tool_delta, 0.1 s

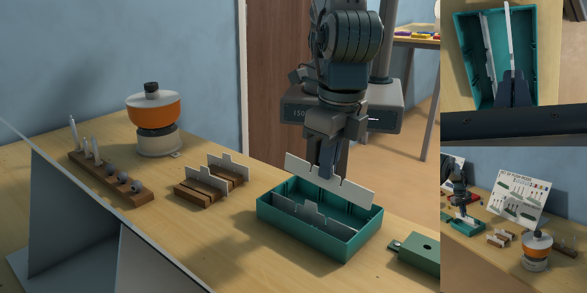R 167 310 541, -6 100 6, 73 0 68, 2. Camera 410, -2 43 90, 100 5 0

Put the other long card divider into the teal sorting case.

R499500514500500500498
